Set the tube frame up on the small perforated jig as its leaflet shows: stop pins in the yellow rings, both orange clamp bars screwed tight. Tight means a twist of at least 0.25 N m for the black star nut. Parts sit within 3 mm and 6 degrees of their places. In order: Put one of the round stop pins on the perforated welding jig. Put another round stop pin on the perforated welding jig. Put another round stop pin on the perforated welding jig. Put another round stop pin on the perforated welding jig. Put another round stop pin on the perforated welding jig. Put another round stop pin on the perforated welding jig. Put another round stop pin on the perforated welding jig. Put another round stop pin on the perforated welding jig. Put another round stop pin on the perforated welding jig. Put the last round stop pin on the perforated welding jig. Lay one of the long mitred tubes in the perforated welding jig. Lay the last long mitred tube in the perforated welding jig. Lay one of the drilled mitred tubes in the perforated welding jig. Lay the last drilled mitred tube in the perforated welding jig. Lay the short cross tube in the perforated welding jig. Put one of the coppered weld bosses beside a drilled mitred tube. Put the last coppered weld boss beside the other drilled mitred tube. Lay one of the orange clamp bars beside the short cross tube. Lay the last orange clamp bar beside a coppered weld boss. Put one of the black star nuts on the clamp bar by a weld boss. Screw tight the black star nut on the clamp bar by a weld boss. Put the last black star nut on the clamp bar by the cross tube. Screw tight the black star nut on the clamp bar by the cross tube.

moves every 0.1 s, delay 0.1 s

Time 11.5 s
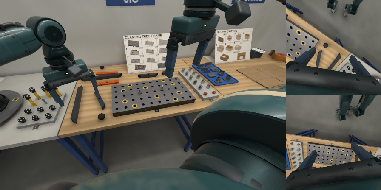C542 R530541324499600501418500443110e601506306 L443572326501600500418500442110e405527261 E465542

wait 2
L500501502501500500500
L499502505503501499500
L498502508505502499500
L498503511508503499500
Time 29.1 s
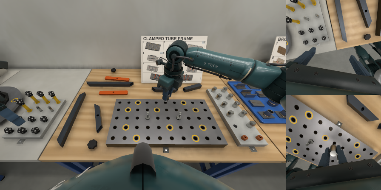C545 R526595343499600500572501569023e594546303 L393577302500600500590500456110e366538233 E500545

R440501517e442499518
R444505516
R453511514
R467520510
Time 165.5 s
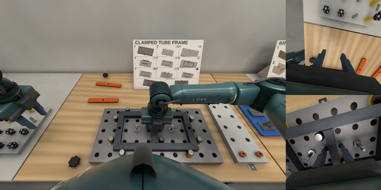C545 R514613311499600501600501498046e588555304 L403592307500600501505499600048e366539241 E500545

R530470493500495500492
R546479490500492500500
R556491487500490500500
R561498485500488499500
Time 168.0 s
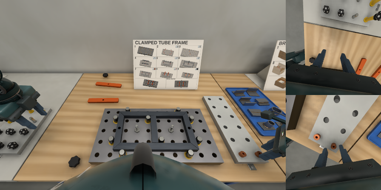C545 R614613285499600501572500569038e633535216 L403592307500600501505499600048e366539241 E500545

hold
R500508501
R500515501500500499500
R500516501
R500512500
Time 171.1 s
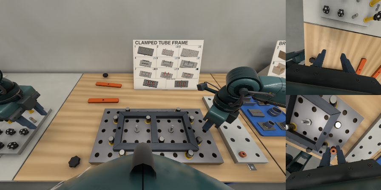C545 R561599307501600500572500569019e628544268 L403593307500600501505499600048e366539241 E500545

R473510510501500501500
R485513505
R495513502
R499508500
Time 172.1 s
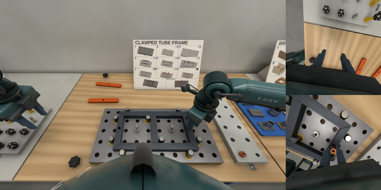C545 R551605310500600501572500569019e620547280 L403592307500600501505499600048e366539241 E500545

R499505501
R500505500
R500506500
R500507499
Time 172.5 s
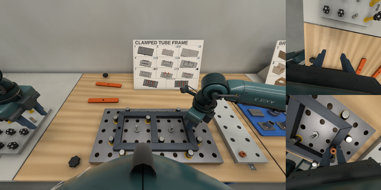C545 R551607311500600500572500569019e620548281 L403592307500600501505499600048e366539241 E500545

R500507500
R500507500
hold
hold
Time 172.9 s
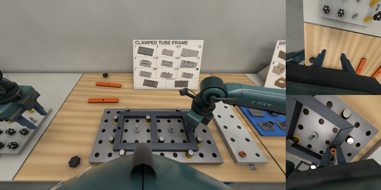C545 R551610311500600500572500569019e620549280 L403592307500600501505499600048e366539241 E500545

R500501500500500500519
hold
hold
hold
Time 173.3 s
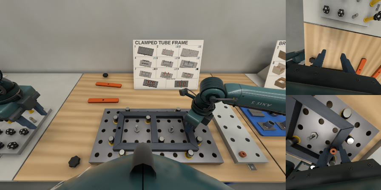C545 R551610311500600500572500569038e620550280 L403592307500600501505499600048e366539241 E500545

hold
hold
R501491500
R504482498
R519481490
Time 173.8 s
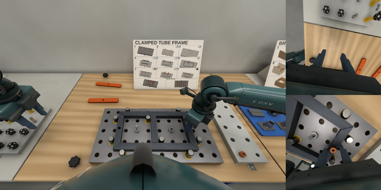C545 R551608311500600500572500569038e620549280 L403592307500600501505499600048e366539241 E500545

R536486481
R549493475
R554498472
R555500471
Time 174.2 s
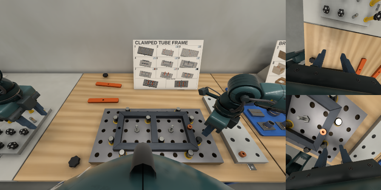C545 R568603302499600500572500569038e629545265 L403592307500600501505499600048e366539241 E500545

R555500472
R551503474
R546507476
R534515482e498494461
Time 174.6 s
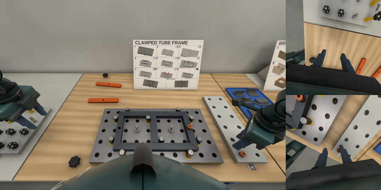C545 R590603290499600501572500569038e635539234 L403592307500600501505499600048e366539241 E500545

R521521490
R510520496
R503516498
R500509499
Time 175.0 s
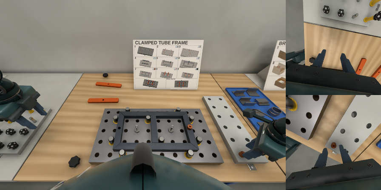C545 R598611286499600500572500569038e635537223 L403592307500600501505499600048e366539241 E500545

hold
hold
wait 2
R500507501
R501514502501500500500
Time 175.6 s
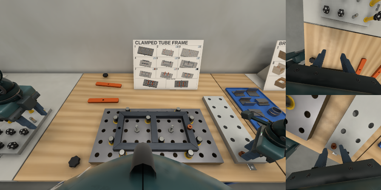C545 R598613286500600500572500569038e635537224 L403593307500600501505499600048e366539241 E500545

R501515501
R500512500
R499506500
hold
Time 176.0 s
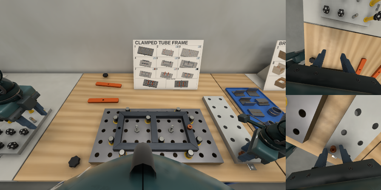C545 R599618286500600501572499569038e635537226 L403592307500600501505499600048e366539241 E500545

hold
R500500500500500500462
hold
hold
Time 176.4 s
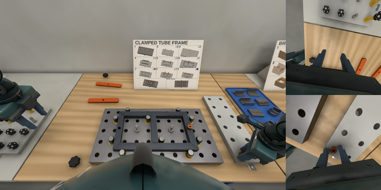C545 R599619286500600501572499569028e635537226 L403593307500600501505499600048e366539241 E500545

hold
hold
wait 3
R500492500
R498483501
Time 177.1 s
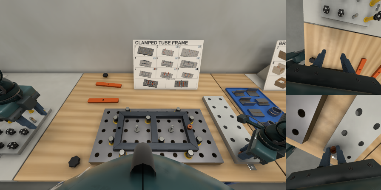C545 R599619286500600501572499569019e635537226 L403593307500600501505499600048e366539241 E500545

R487477505
R473476509500501499500
R458479514501501499500
R449484517
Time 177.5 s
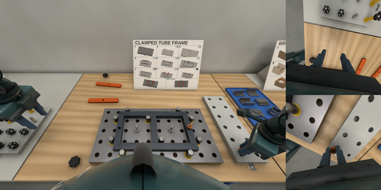C545 R593610288500600501573499569019e635538229 L403592307500600501505499600048e366539241 E500545

R445488518501500499500
R445490517
R444490516501500500500e479510570
R444491515e472506568
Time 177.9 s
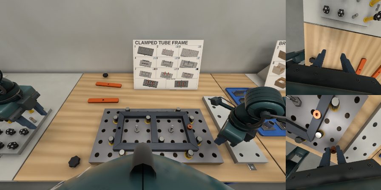C545 R570604296502600503573497569019e632544255 L403592307500600501505499600048e366539241 E500545

R443491514501500501500e465503565
R442492513
R442493511501500501500
R441493510501500502500
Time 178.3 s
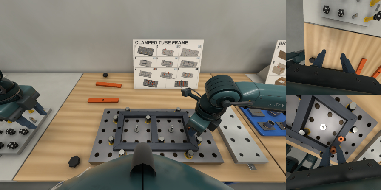C545 R545600302501600504573497568019e618546283 L403592307500600501505499600048e366539241 E500545

R441494509500500502500
R441496508500500502500
R440497508500500502500
R440498508
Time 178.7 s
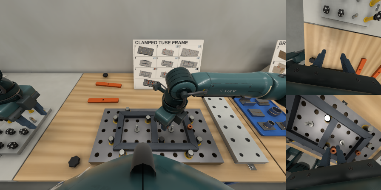C545 R520598306500600504573498568019e595547302 L403592307500600501505499600048e366539241 E500545

R441500507499499501500
R443502506
R447505505499499500500
R453507505499500500500
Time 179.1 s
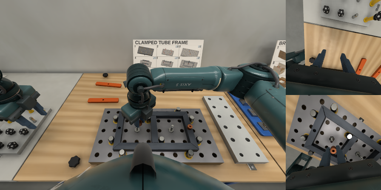C545 R495598309499600503573499569019e570548311 L403592307500600501505499600048e366539241 E500545

R462509504499500500500
R471510503
R483511503
R491510502
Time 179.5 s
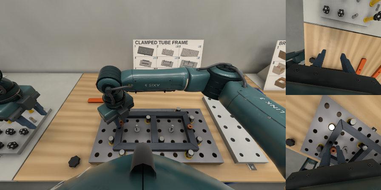C545 R478601311500600501573499569019e553549311 L403592307500600501505499600048e366539241 E500545

R497506501
hold
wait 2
R500500500
hold
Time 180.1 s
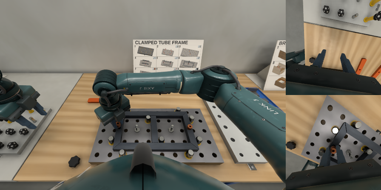C545 R476604311499600501573500569019e551551311 L403592307500600501505499600048e366539241 E500545

hold
R500503500499499500500
R501506500498499499500
R501507500
R500506500
R499506500
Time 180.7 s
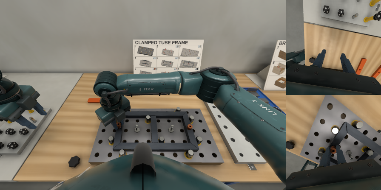C545 R476606311500600500572500569019e550552311 L403592307500600501505499600048e366539241 E500545

R500507500
R500507500
R500506500
R500504500
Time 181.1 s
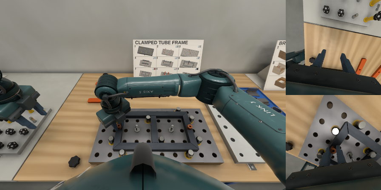C545 R476609311500600500572500569019e550553310 L403592307500600501505499600048e366539241 E500545

hold
hold
R500502500500500500519
hold
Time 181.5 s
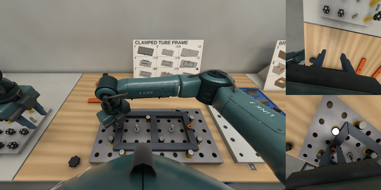C545 R476610311500600500572500569020e550553310 L403592307500600501505499600048e366539241 E500545

hold
hold
hold
hold
R500491500 L505503507500500500506
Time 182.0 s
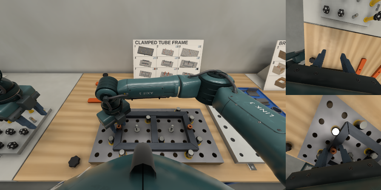C545 R476610311500600500572500569038e550554310 L403592307500600501505499600048e366539241 E500545

R503483500500499500500 L511506515
R518481500500497500500 L518511526
R536484500500496500500 L524514535500499501500e509508544
R550488499500493500500 L530516542500498501500e515507552
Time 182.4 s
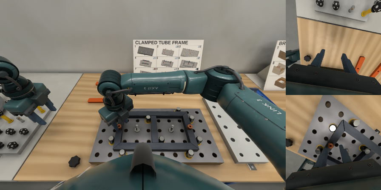C545 R481604311500600500570500571038e554551311 L409596315500600501505499600054e367542249 E500545

R557493499500490500500 L532517546
R560496499500488500500 L533519547501498500500
R560496498499488500500 L533519547501498500500
R560496498499487499500 L533518547501498500500
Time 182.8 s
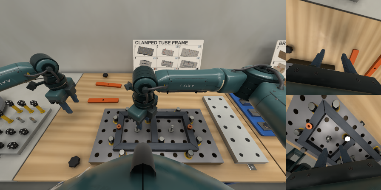C545 R505601310499600500559500581038e577549309 L422603334499600501502499600054e375546271 E500545

R560496499500485499500 L532518547501498500500
R560496499500484500500 L530517543
R559496498500484500500 L526516538501499500500
R560497498500484499500 L522513532501499500500
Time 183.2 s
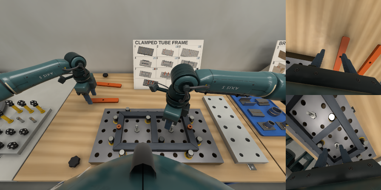C545 R530599310499600500540500592038e601547298 L435611353499600501500499600054e390551290 E500545

R560497499500484499500e546491454 L517512525
R559496499500484500500e541491450 L510511515
R559496498500484500500e535491448 L504510507
R558496498500484499500 L500506502
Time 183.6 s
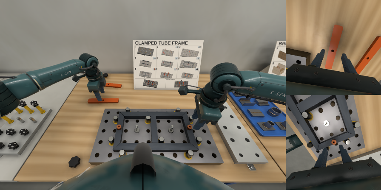C545 R553598309499600501520500598038e622544278 L441616362499600501499499600054e402554298 E500545

R559496499500484499500
R559496499500484500500
R559496499499485500500
R559496499500487499500
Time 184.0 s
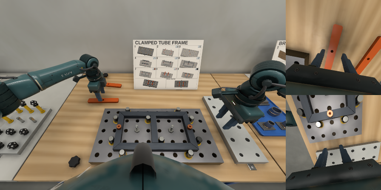C545 R581595308499600501494499600038e633541256 L442617363499600501499499600054e402554299 E500545

R558496499500488499500 L500501500
R553497499500489500500
R548497499500491500500
R539497500500493499500
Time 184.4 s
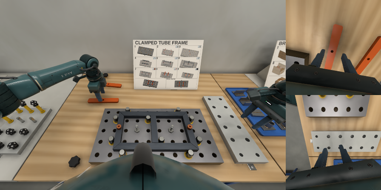C545 R605594307498600500478499597038e635539239 L442617363499600502499498600054e402554298 E500545

R532498500500495499500
R523499500500497499500
R516499500
R508499500500499500500
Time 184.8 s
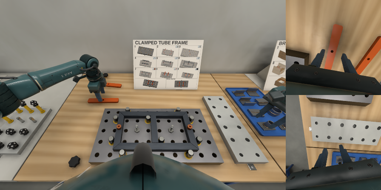C545 R618593307499600500471499596038e636538234 L442617363499600501499498600054e402554298 E500545

hold
hold
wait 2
L502505498
L503511497499500500500
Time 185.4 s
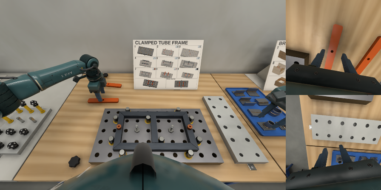C545 R619593307499600500471499596038e636538234 L442617363499600501499499600054e402554298 E500545

L502516498
L500515499
L500512499
L500509500
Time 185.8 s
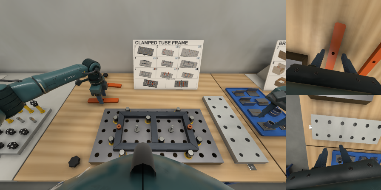C545 R619593307499600500471499596038e636538234 L442622362499600501499499600054e403557298 E500545

L500505500500500499500
L500502500
L500500500
L500500500500500500460
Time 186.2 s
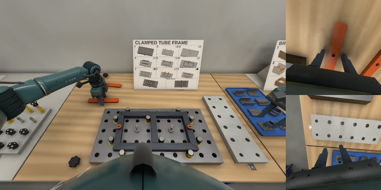C545 R619593307499600500471499596038e636538234 L442625362500600500499500600054e403558298 E500545

L500500500500500500460
L500500500500500500460
L500500500500500500460
hold
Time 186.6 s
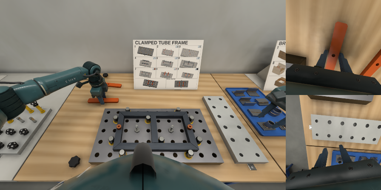C545 R619593307499600500471499596038e636538234 L442625362500600501499499600031e403558298 E500545

hold
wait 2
L500491500
L500480500
L502463499
